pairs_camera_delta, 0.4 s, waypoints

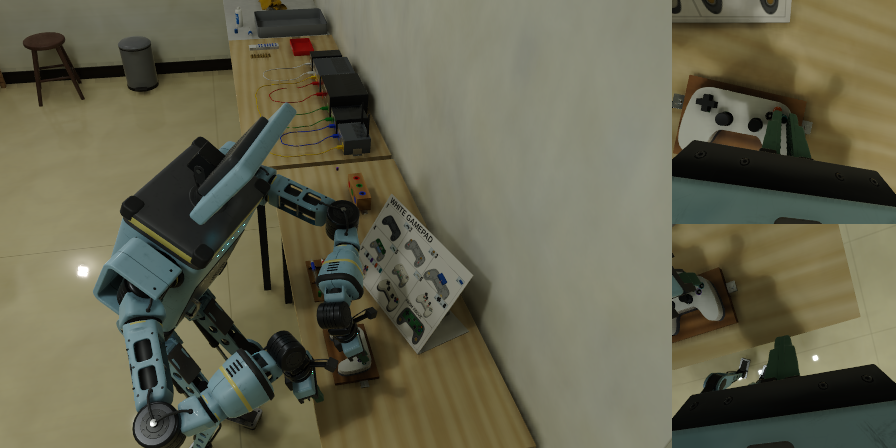R -44 433 1416, 33 70 64, 12 64 -76, 0. L 78 370 1587, 40 65 65, 20 62 -75, 9. Base. Camera 1364, 2 -77 -64

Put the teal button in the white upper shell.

R: position x=+0 y=+0 z=+0 | L: position x=+1 y=+4 z=+3 rotation rx=-0.2 ry=+0.1 rz=+0.0 grip=-3 | base forward=+0 left=+0 turn_left=+0.0
